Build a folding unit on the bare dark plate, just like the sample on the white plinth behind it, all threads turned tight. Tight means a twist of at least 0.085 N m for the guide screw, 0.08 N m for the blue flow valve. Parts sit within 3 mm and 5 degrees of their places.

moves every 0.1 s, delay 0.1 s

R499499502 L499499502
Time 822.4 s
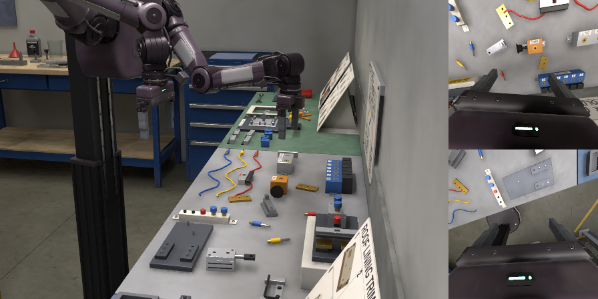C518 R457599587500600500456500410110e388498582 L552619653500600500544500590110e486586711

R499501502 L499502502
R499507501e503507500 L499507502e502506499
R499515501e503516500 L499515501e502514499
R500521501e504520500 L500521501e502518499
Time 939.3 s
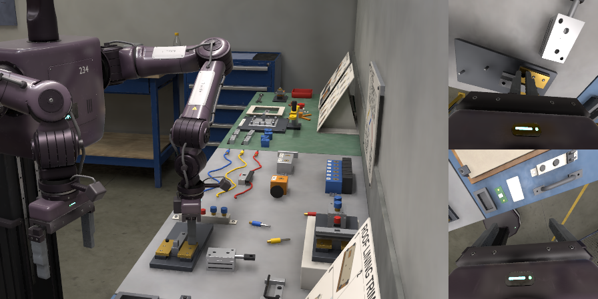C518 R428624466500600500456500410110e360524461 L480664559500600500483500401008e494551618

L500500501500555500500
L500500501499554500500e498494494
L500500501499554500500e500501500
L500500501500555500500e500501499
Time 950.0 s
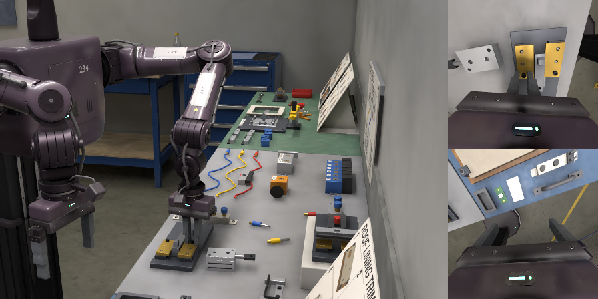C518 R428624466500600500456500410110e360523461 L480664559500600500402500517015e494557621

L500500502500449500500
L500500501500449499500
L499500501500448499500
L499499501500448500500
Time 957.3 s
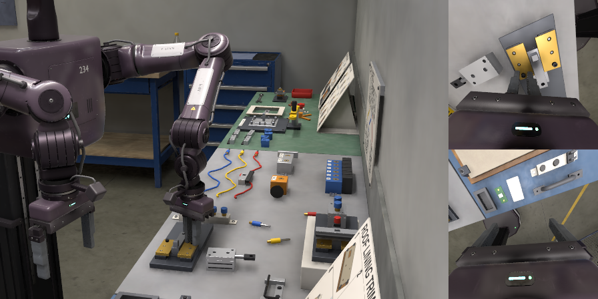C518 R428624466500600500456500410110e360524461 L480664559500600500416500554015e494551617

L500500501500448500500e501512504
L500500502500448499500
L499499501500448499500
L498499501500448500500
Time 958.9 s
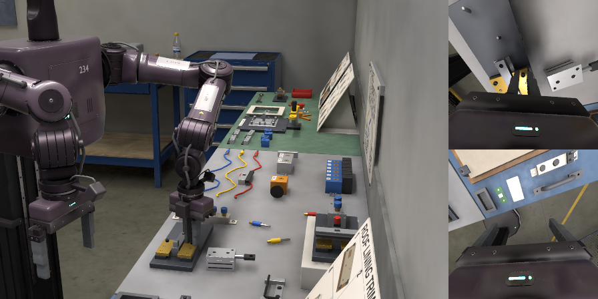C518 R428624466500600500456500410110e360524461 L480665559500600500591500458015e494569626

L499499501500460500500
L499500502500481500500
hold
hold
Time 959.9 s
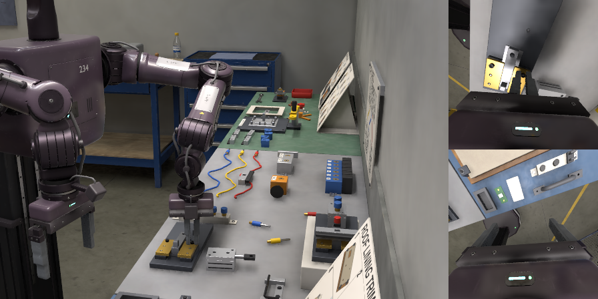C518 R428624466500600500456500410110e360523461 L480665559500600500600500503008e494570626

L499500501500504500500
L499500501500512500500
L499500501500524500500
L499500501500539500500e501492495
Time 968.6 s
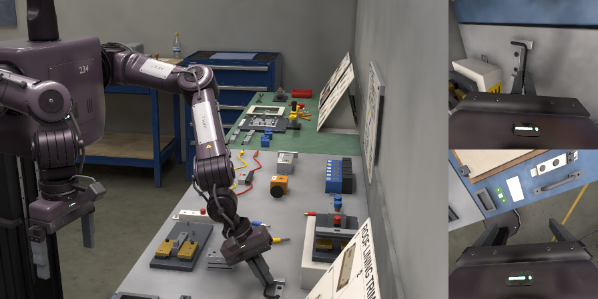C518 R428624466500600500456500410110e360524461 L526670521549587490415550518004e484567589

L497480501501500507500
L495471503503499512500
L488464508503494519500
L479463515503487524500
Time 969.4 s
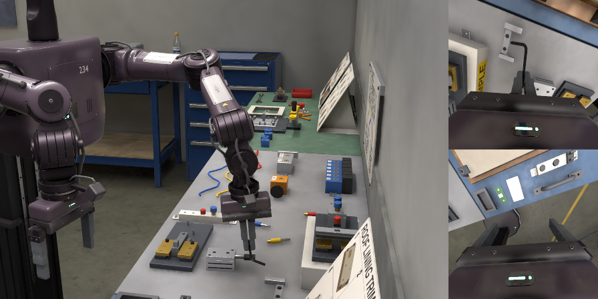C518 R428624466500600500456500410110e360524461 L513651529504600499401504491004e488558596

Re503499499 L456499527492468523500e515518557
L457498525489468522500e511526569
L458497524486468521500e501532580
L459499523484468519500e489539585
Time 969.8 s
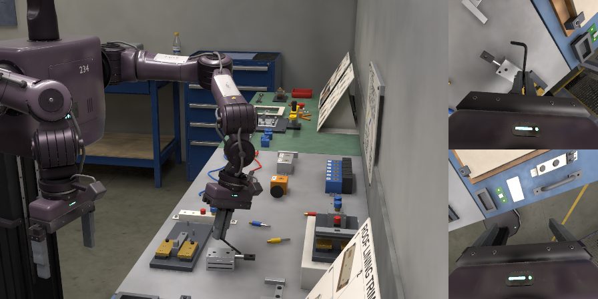C518 R428624466500600500456500410110e360524461 L492651541472593478425464445004e494568631

L462497522481468516500e477533586
L463496522479468514500
L464496521478469512500
L467495521478470509500
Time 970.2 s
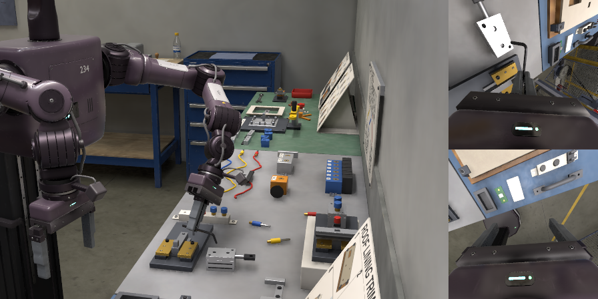C518 R428624466500600500456500410110e360524461 L478650549470577444462437433004e485577659

L473497518480473506500
L479500515484478504500
L486506511489485502500
L493512507494492500500
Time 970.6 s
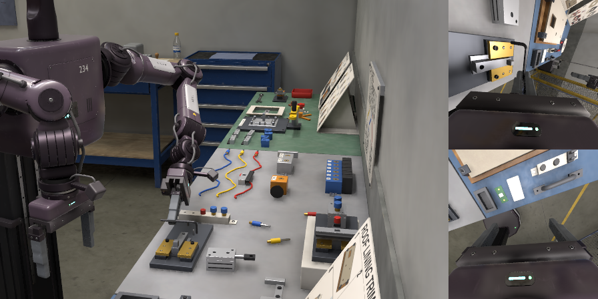C518 R428624466500600500456500410110e360524461 L465649557493554416496416447004e466578684

L496513503497496500500
L498510501
L498506501
hold
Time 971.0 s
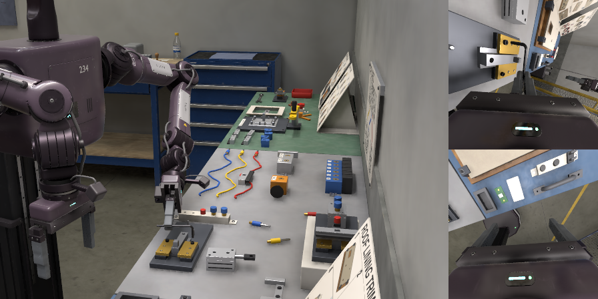C518 R428624466500600500456500410110e360524461 L465654558497550413499413450004e465580684

hold
hold
hold
hold
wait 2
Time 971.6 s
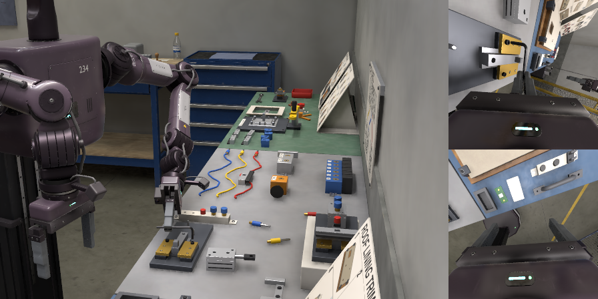C518 R428624466500600500456500410110e360524461 L464654558497550414499413450004e465580684

hold
L499501501
L499503500
L499503500
L499502500
L499502501
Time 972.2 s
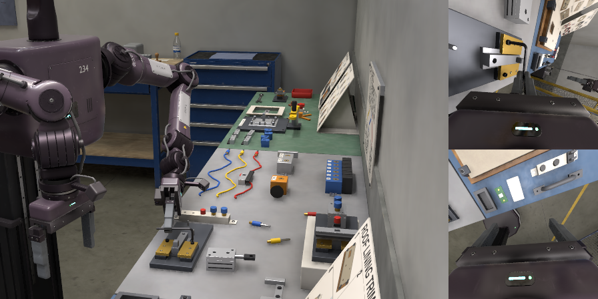C518 R428624466500600500456500410110e360524461 L464655558497550414499413450004e465581683

L499503501
L499503501
L499502501
L500502501
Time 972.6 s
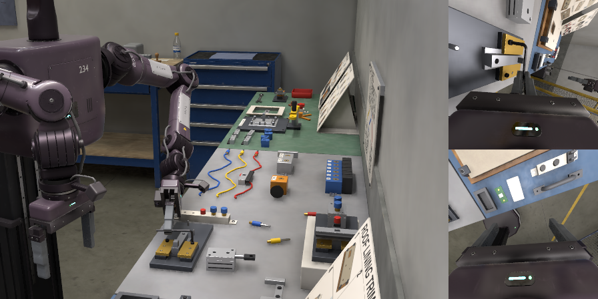C518 R428624466500600500456500410110e360524461 L464657558497550413499413450004e465581683

hold
L500500501500500500500
hold
hold
L500500505500508500500
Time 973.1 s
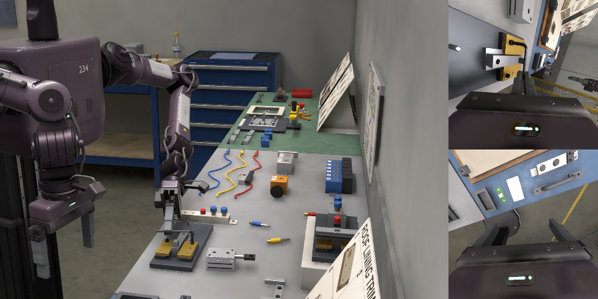C518 R428624466500600500456500410110e360524461 L464657558497550413498413450004e465582683

L500500510500516500500
L501500511500519500500
L502500511500518500500
L503500511501518500500
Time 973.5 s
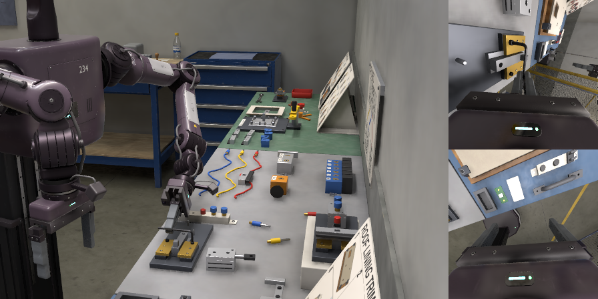C518 R428624466500600500456500410110e360524461 L464657562474549417486413453004e468579682

L503500512501519499500
L504500511500519499500e515498486
L505501511500519499500
L506501511500519499500
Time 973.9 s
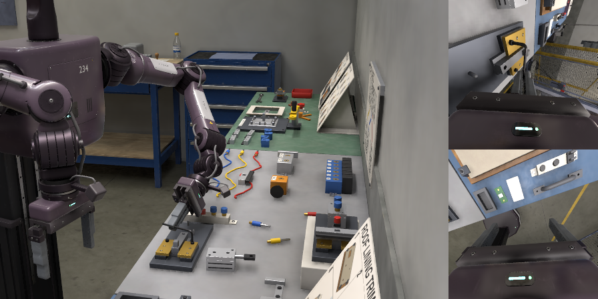C518 R428624466500600500456500410110e360524461 L466657567452549428473413459004e473579676

L507501511501519499500
L508501510501519499500
L508501510500519500500
L509501509500519499500
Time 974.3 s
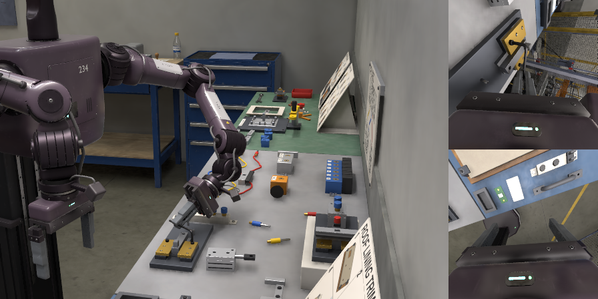C518 R428624466500600500456500410110e360524461 L468657570435549442463413467004e479579668

L510500508501517499500
L507500506501510499500
hold
hold
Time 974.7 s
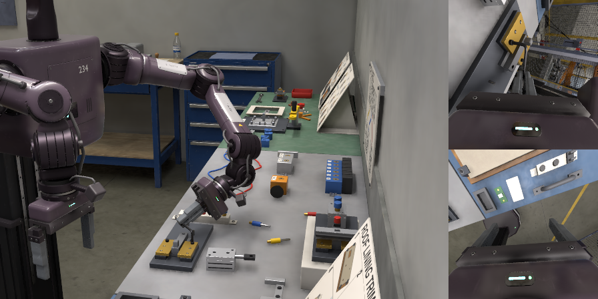C518 R428624466500600500456500410110e360524461 L470657572425549456458413475004e487577656

L499500500500494499500
L495500497500488499500
L496498497500490499500
L498496499
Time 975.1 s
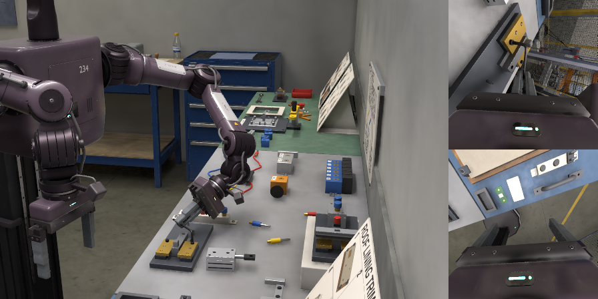C518 R428624466500600500456500410110e360524461 L469657571431550448460413470004e483578663

L499494500
L498493500
L494490499499496500500
L487489497499490500500
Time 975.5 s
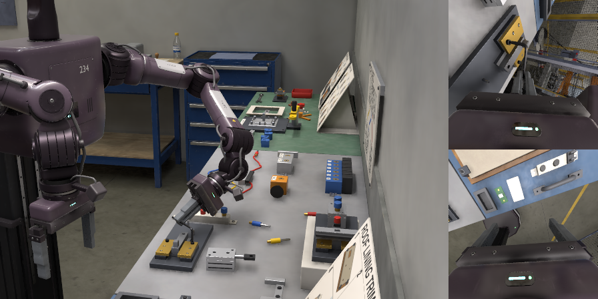C518 R428624466500600500456500410110e360524461 L469655570431550447461413469004e483578664

L476493495500480500500
L468497492500471500500
L465498491499467500500
L468499491499469500500
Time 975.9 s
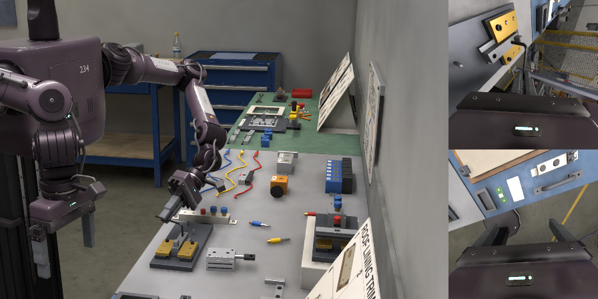C518 R428624466500600500456500410110e360524461 L456652567457550425475413456004e468576682

L475500493500474500500
L481502495500480500500
L489505498500488500500
L495507500
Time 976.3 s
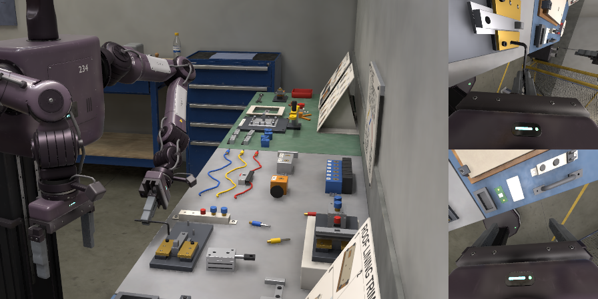C518 R428624466500600500456500410110e360524461 L448653565481550416490414451004e463576687

hold
L499501501
hold
hold
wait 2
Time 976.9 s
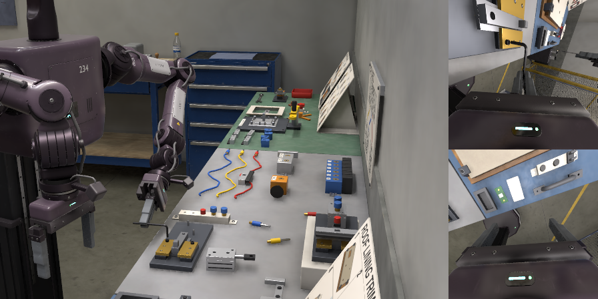C518 R428624466500600500456500410110e360524461 L448655565482550415490414451004e463577686

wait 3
L499501501501501499500
L498502501502501499500
L499502501
L499501500
L499502500
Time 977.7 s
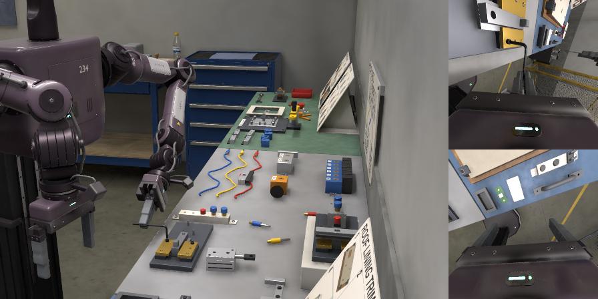C518 R428624466500600500456500410110e360524461 L447655565481552417489415449004e463577686

L499503501
L499503501
L499503500
hold
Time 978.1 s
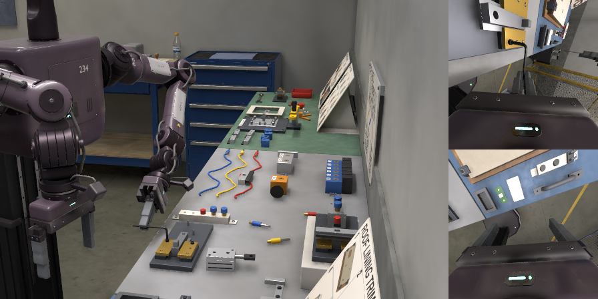C518 R428624466500600500456500410110e360524461 L447657565481552417488414449004e463578686

L499501501
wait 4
L500501501
hold
hold
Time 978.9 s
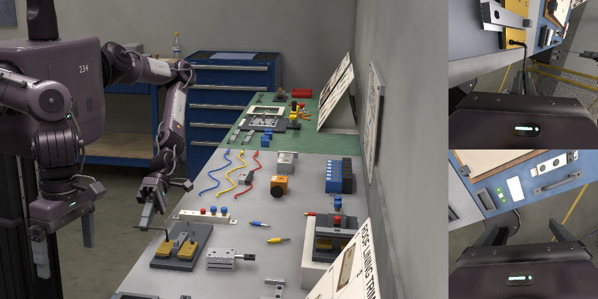C518 R428624466500600500456500410110e360524461 L447657565482552416488414450004e463579686

L501501505501508501500
L502501510501516500500e509494495
L503501512501519500500
L504501511501519500500
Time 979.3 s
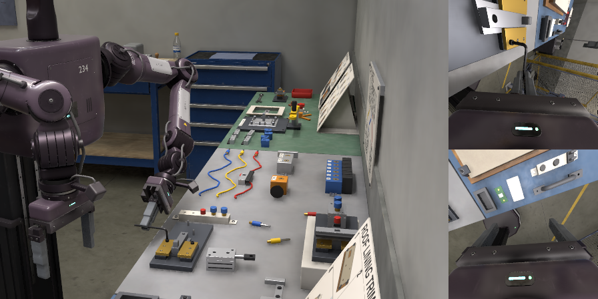C518 R428624466500600500456500410110e360524461 L448657568465552422479414453004e466577684

L505501511501519500500
L505501511501519499500
L506501511501519499500
L507501510500519500500
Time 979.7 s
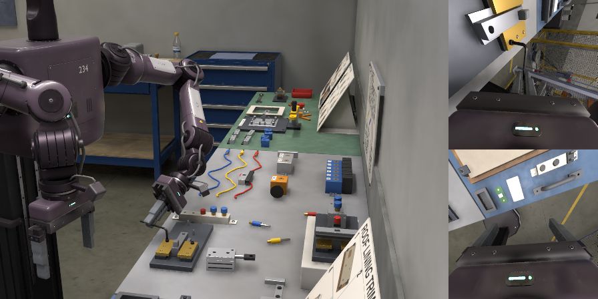C518 R428624466500600500456500410110e360524461 L450657572444552435466414461004e471578679

L508501510500519500500
L509501510501519499500
L510501509501519498500
L510501508500519498500
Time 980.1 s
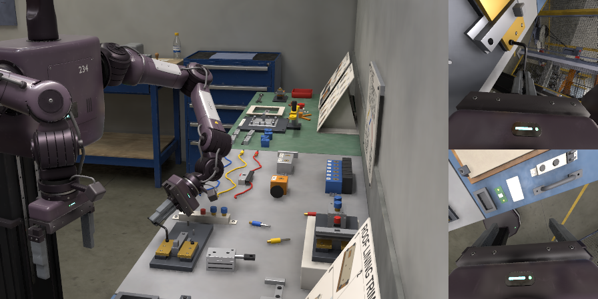C518 R428624466500600500456500410110e360524461 L453657575428551453457414472004e480579668

L511502508500519499500
L511502507500518499500
L508502505500511498500
L505502503
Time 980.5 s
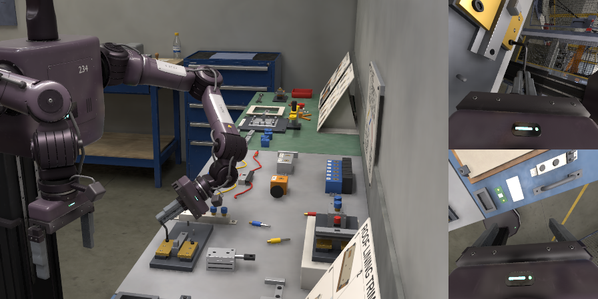C518 R428624466500600500456500410110e360524461 L456657577419551471452414482004e487578655

hold
hold
L499502500500494498500
L494501498500488498500
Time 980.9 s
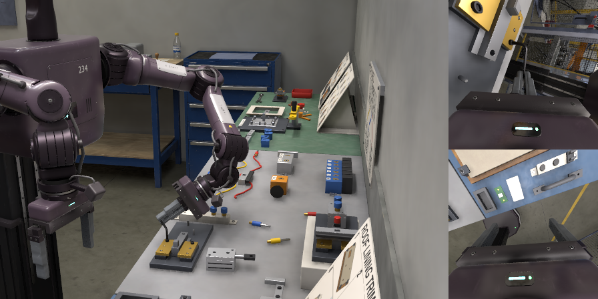C518 R428624466500600500456500410110e360524461 L456657577420551469452414481004e486579657

L495499498500491499500
L498495499
L499492500500499500500
L500489499
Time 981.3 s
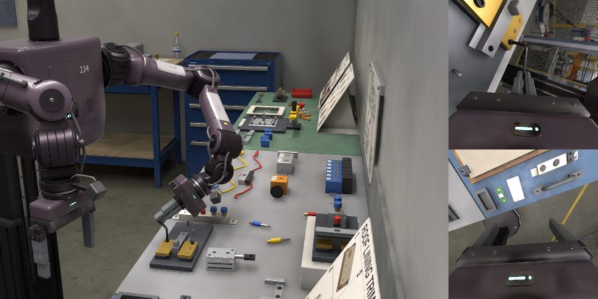C518 R428624466500600500456500410110e360524461 L455656576423552463453415477004e483579663

L504483497501501497500e504490498
L511479492504504493500e508486490
L525488482507507485500e518484471
L536499472509510478500e524484452
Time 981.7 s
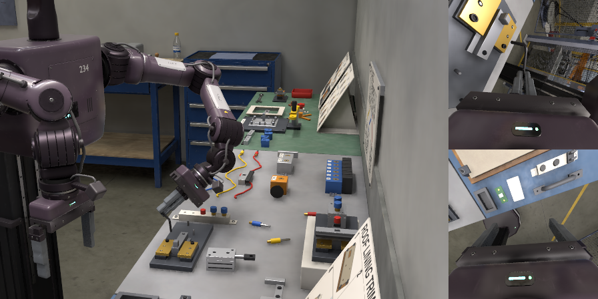C518 R428624466500600500456500410110e360524461 L461649572429563469442422475004e487573658

L543503468510512474500
L544504467509512472500
L544504468507512472500e511473440
L544502469506512472500e506470440
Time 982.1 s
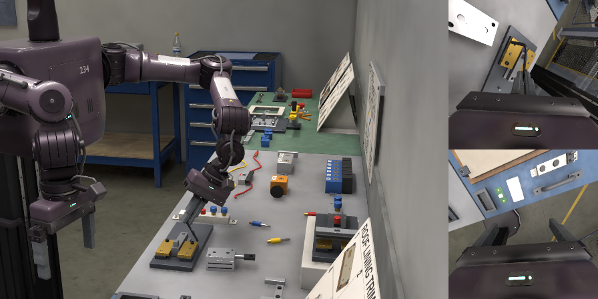C518 R428624466500600500456500410110e360524461 L478651559451587488416450479004e493567639

L546501468505512471500e500474442
L547502467503512471500
L547501466502512471500
L547500466501511471500
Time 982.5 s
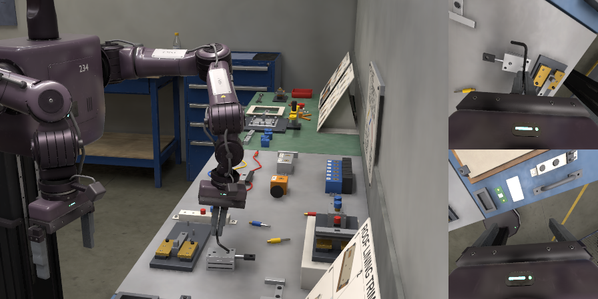C518 R428624466500600500456500410110e360523461 L500652542496600500400496496004e492555610

L547499465499512471500
L546499465498512471500
L543502467497511473500
L537507471496510476500
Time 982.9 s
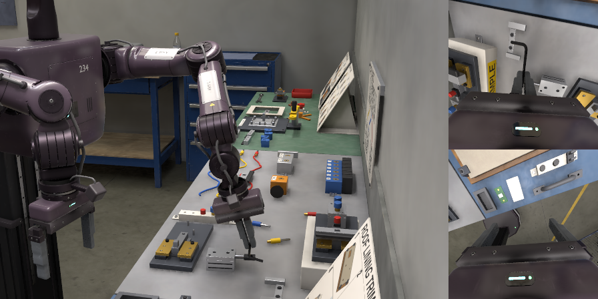C518 R428624466500600500456500410110e360523461 L521652526537593496408537512004e487554595

L525517481497507484500
L513526490498504491500
L505531498
L500531501
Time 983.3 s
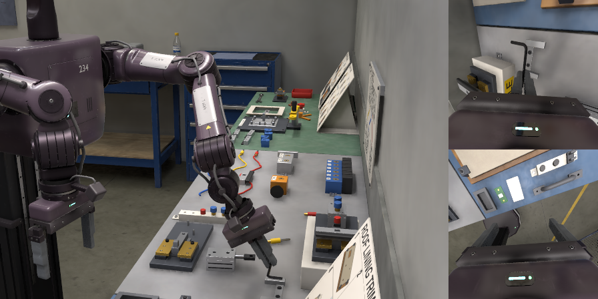C518 R428624466500600500456500410110e360523461 L528662520551586490416552517004e484561589

L498523502
L498514502
L499506502
hold
